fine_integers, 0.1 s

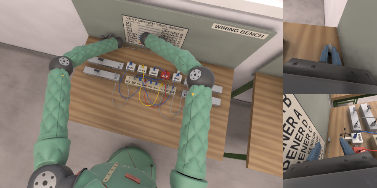R 967 -87 172, 16 -80 -57, -98 -19 0, 62. L 991 467 18, 18 80 -57, 98 -22 0, 13. Base. Camera 304 -46 1265, 27 7 -96, 24 -97 0
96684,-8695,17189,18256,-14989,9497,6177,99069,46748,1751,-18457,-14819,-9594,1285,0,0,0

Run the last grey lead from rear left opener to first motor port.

96683,-8691,17194,18269,-15007,9480,6177,99080,46732,1674,-18447,-14800,-9602,24,-1,-5,-1
